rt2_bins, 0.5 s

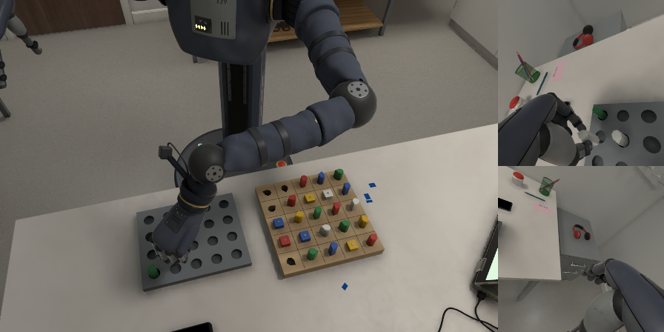R 475 -295 1061, 0 0 -100, 100 0 0, 96, tips 15 -12 123, 21 106 124, 4 106 125, -13 107 122, -28 104 102. L 665 109 829, 0 0 -100, -92 39 0, 3, tips 15 -34 124, 16 -61 125, 7 -44 71, -9 -40 63, -21 -39 57. Camera 944 346 1526, -60 -18 -78, -30 96 1

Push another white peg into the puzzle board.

0 128 128 128 128 128 128 0 128 128 128 128 128 128 128 128 128 128 128 128 128 128 128 56 175 141 127 128 136 255 128 128 128 128 128 128 128 128 125 128 128 126 128 127 125
